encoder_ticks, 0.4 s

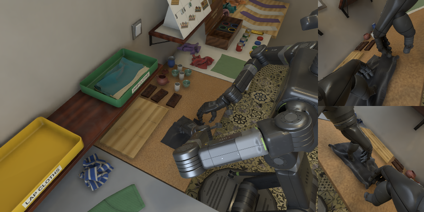R joints 46 42 -94 118 7 -61 75, 341 -80 42, 1 3 -100, 93 37 2, 33, tips 15 23 125, 21 71 125, 4 71 125, -13 72 122, -27 74 109. L joints 63 32 -116 104 -6 -41 95, 387 30 19, 11 -15 -98, -82 55 -18, 27, tips 15 -27 124, 21 -69 125, 4 -68 125, -13 -69 122, -28 -71 110. Torso joints 374. Base. Camera 142 795 1047, 35 -60 -72, -87 -50 0
2570,2524,975,3385,2124,1355,2900,33,15,23,125,21,71,125,4,71,125,-13,72,122,-27,74,109,2760,2417,723,3226,1978,1583,3126,27,15,-27,124,21,-69,125,4,-68,125,-13,-69,122,-28,-71,110,374,0,0,2048

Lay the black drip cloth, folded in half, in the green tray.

2570,2552,984,3409,2117,1350,2914,33,15,23,125,21,71,125,4,71,125,-13,72,122,-27,74,109,2753,2418,723,3222,1970,1584,3129,40,15,-14,126,21,-69,125,4,-69,125,-13,-69,122,-28,-71,110,374,0,0,2048
